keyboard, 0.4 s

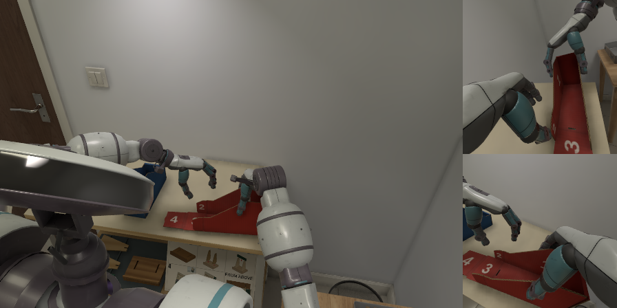R 34 949 946, -30 95 5, 12 -1 99, 85, tips 21 3 155, 30 108 155, 6 109 155. L -116 973 1021, 27 95 -14, -88 19 -44, 70, tips 21 -12 153, 30 -102 155, 6 -102 155. Base. Camera 1913, 0 62 78, 100 0 0

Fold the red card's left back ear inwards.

R> a3 f7 q5 x15 L> a36 f2 s4 i6 e13 j6 z26 thumb 0 9 0 index 0 -9 0 middle 0 -9 0
